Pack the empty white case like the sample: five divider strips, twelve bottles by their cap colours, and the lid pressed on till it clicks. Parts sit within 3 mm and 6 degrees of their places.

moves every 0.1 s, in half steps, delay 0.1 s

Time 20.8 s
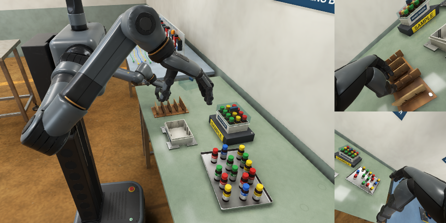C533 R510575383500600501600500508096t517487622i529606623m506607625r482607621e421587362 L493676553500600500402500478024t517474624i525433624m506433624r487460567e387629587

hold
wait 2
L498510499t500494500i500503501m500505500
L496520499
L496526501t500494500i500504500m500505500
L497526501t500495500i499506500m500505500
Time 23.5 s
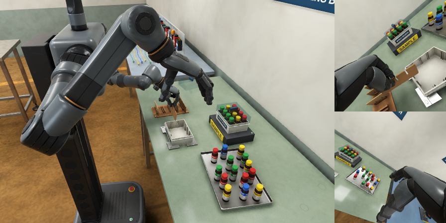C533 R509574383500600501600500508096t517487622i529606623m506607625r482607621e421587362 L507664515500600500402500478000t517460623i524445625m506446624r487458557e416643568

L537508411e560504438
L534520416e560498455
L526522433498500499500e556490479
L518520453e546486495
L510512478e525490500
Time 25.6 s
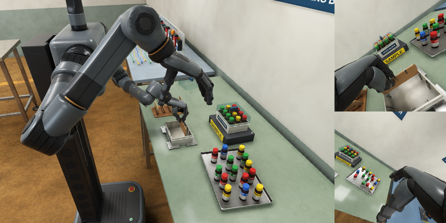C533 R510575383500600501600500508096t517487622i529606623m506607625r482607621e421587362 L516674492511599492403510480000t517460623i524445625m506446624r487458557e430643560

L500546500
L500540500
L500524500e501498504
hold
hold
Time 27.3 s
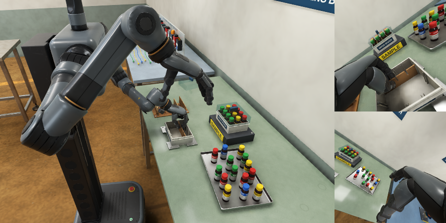C533 R510575383500600501600500508096t517487622i529606623m506607625r482607621e421587362 L516681492511599492403510480011t517467623i525439624m506439624r487459559e429643561

L505464559501498503500r500501506
L508476586502498505500e490486552
L510486599504500506500r500500503e485482560
L508490603504500506500e481480561
L509492601502498505500r500500501e479478558
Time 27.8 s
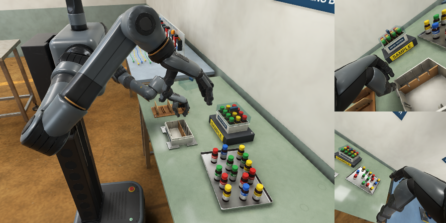C533 R510575383500600501600500508096t517487622i529606623m506607625r482607621e421587362 L518674509509599494402507479016t517469623i525436625m506436625r487460566e427641571

L509490601502498505500
L508490603502500505500
L508496603504500506500
L510506603
L509516601503498503500e482468545
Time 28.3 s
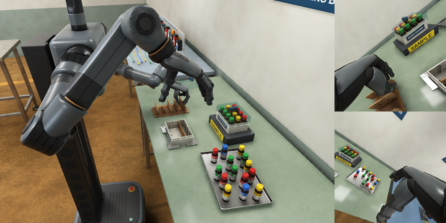C533 R510575383500600501600500508096t517487622i529606623m506607625r482607621e421587362 L521672540503600497402503479016t517469623i525436625m506436625r487460567e420632588

L507526594502498505500
L508526575502500505500
L505522553503500503500
L503512527
hold
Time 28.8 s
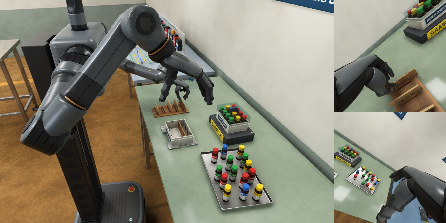C533 R510574383500600501600500508096t517487622i529606623m506607625r482607621e421587362 L523678560500600499402499478016t517469623i525436625m506436625r487460567e417627594

L500500500
L498500499
hold
hold
hold
L500510500t500497500i500505500m500505500
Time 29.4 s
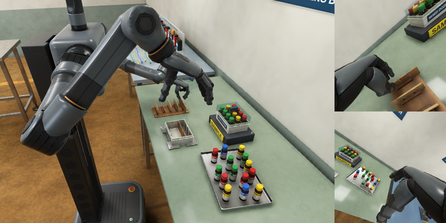C533 R510575383500600501600500508096t517487622i529606623m506607625r482607621e421587362 L523678560500600499402500478016t517469623i525436625m506436625r487460567e417627594

L499522502
L499528502t500497501i500505500m500505500
L500526500t500497501i500505500m500505500
L500520500t500496500i500505500m500505500
L500512500t500494500i499506500m500506500
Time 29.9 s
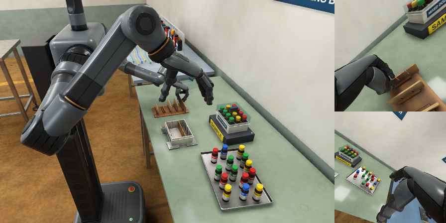C533 R510575383500600501600500508096t517487622i529606623m506607625r482607621e421587362 L523684560500600499402500478005t517465624i524443625m506444625r487460567e416629593

Lt500494500
L500500500502498501500t500498499i500501499m500501499
L499498502t501493497i500503498m500503498r500500499
L499494502t502488495i500505497m500505496r500500497
L500472500t502487496i499506498m500506497
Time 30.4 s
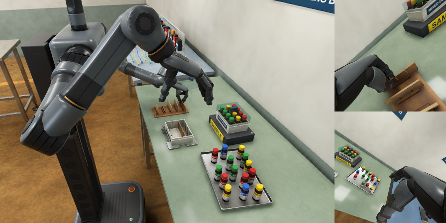C533 R510575383500600501600500508096t517487622i529606623m506607625r482607621e421587362 L523684560500600500403500478000t517462623i524446624m506446625r487460566e417629592

L499452496i499507498m500506497r500500497
L494440470r500500497
L487440440t501489496r500500497
L483454416r500500497e519514481
L479472402500500500500e525520471
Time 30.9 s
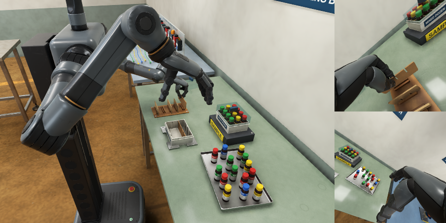C533 R510574383500600501600500508096t517487622i529606623m506607625r482607621e421587362 L521671552500600500403500477000t517461623i524446625m506447624r487460561e419630591

L480478395r500499497
L480480393
L480480393
L478482395r500499499
L478488395e534522444
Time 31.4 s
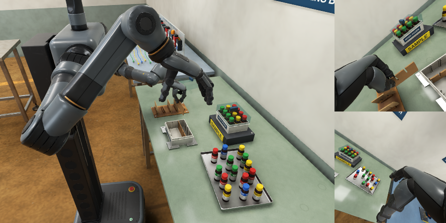C533 R510575383500600501600500508096t517487622i529606623m506607625r482607621e421587362 L516666526500600500403500477000t517462623i524446625m506447624r487459558e426636581

L478494395e536518440
L480508395e531516437
L480520400e522514438
L484526420498502499500e513512450
L488522445e508508465
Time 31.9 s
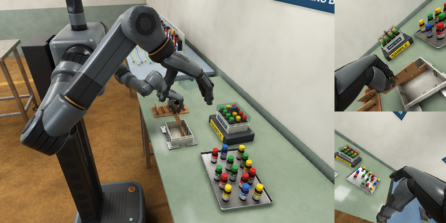C533 R510575383500600501600500508096t517487622i529606623m506607625r482607621e421587362 L509667496500600500403500478000t517462623i524446625m506447624r487458557e435641561

L493514472
hold
L500502500500500500500
hold
hold
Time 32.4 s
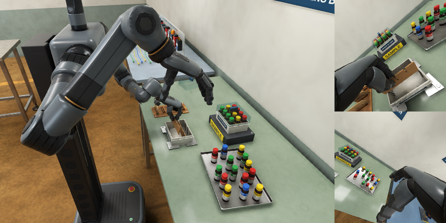C533 R510574383500600501600500508096t517487622i529606623m506607625r482607621e421587362 L508669490501600500402501478000t517462623i524446625m506447624r487458557e435642559

hold
hold
hold
hold
hold
L500504500499502496500
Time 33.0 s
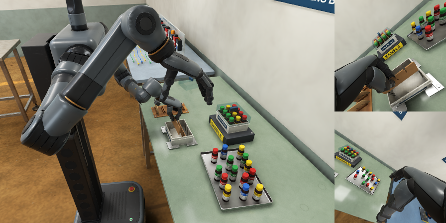C533 R510575383500600501600500508096t517487622i529606623m506607625r482607621e421587362 L508669490501600500402501478000t517462623i524446625m506447624r487458557e435642559

L499508502498504493500
L499512502496506492500
L499516502496506492500
L499520502
L500524500
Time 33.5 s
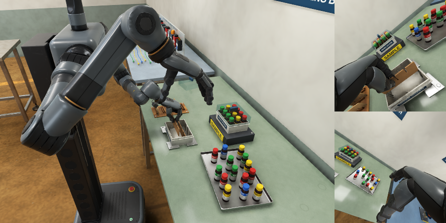C533 R510574383500600501600500508096t517487622i529606623m506607625r482607621e421587362 L508673490507600498402506482000t517462623i524446625m506447624r487458557e433642563

L500536500
L500544500
L500544500
L500538500
L500522500t502488496i499508497m500504498r500499499
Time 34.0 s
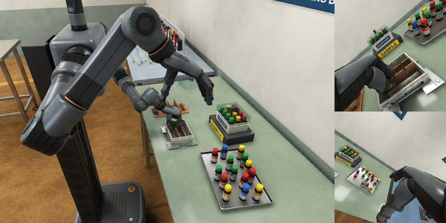C533 R510575383500600501600500508096t517487622i529606623m506607625r482607621e421587362 L508683490506600498402506482000t517462623i524446625m506447624r487458557e431642563

hold
hold
Lt501491497i500506498m500504499
L500502500t500497499i500502499m500501499
Lt500501500i500499500m500499500
L500502500t500501500
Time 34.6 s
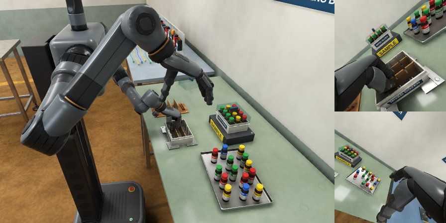C533 R510575383500600501600500508096t517487622i529606623m506607625r482607621e421587362 L508685490507600498402506482000t516462623i524446625m506446624r486457556e431643563

Lt500502500i500498500m500498500
L499496502t500502500i500498500m500497500e507496505
L499478502t500505500i501493500m500494500r500501502
L499458502t500505500i501492500m500493500r500502506
L501438504i501494500r500503507
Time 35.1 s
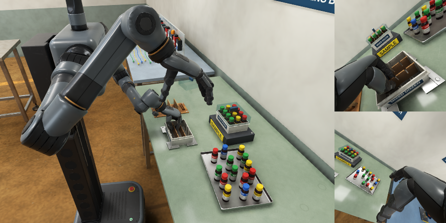C533 R510575383500600501600500508096t517487622i529606623m506607625r482607621e421587362 L508683490507600498402506482006t516466624i524442625m506442624r486457557e431642563

L499428515r500502506
L496448547501500503500r500500504
L492478582501498503500r500500503e475486559
L490500600501498503500e461480573
L491512603501498504500e454476571
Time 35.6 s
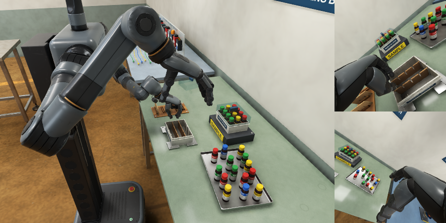C533 R510575382500600501600500508096t517487622i529606623m506607625r482607621e421587362 L507670503506600498402505481015t516469623i525436625m506437624r487460566e427639574

L492518601501498504500e453472566
L493518599501498503500e452468564
L491516599501496503500e451464561
L491516599e455460556
L493516599501498504500
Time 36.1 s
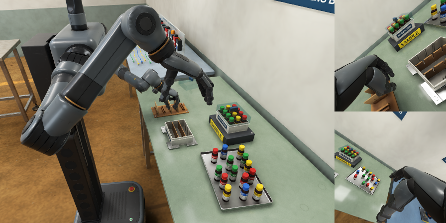C533 R510575383500600501600500508096t517487622i529606623m506607625r482607621e421587362 L505674530502600499402502479016t516469623i525436625m506437624r487460566e414630592

L492516595501498504500
L494512578
L495510556
L496506528
hold
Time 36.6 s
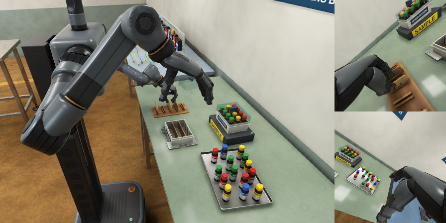C533 R510574383500600501600500508096t517487622i529606623m506607625r482607621e421587362 L503678551500600499402500478016t516469623i525436625m506437624r487460566e406622600

hold
hold
hold
hold
hold
L502510501502500501500t500495500i499506500m500505500
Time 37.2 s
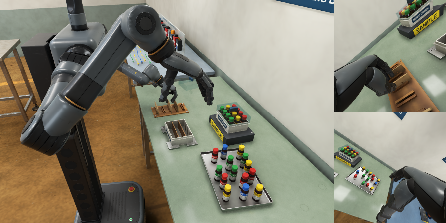C533 R510575383500600501600500508096t517487622i529606623m506607625r482607621e421587362 L503678551500600499402500478016t516469623i525436625m506437624r487460566e406622600

L502520501
L500524500t500495500i499507499m500505500
L500524500t500496500i499507499m500505500
L500518500t500496500m500505500e503502499
L500510500t500496500i500504500m500505500e502500501
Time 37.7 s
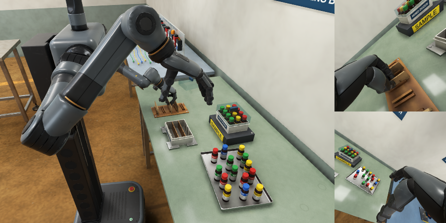C533 R510575383500600501600500508096t517487622i529606623m506607625r482607621e421587362 L503683551500600500402500478002t516463624i524445625m506444625r487460566e406623598

L500504500t501497499i500500499m500501499
L500502500500498500500t501492497i500503498m500502498r500499498
Lt502487495i500505498m500504497r500500497
L500496500r500500497
L498474499i499507498m500505498r500500497
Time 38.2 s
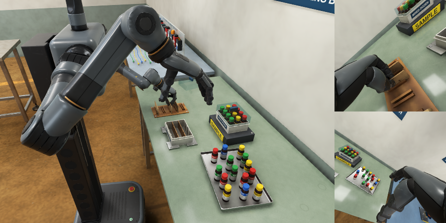C533 R510575383500600501600500508096t517487622i529606623m506607625r482607621e421587362 L503684551500600500403500477000t517461623i524446624m506446624r487460564e406624598

L499452496500502500500r500500497
L504438478500514500500r500500497
L508432460500526500500r500500497e529476521
L510432448500534500500
L510436442500536500500r500499498
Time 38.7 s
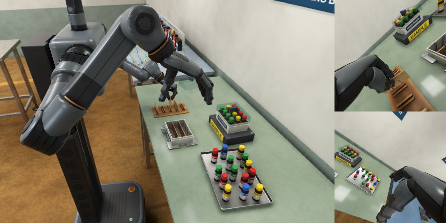C533 R509574383500600501600500508096t517487622i529606623m506607625r482607621e421587362 L505667544500600500400500494000t517461623i524446625m506446624r487460559e412619602

L510440440500536500500
L510440442500538500500
L508442441500538500500r500499499
L508448441500536500500
L510462442498536499500
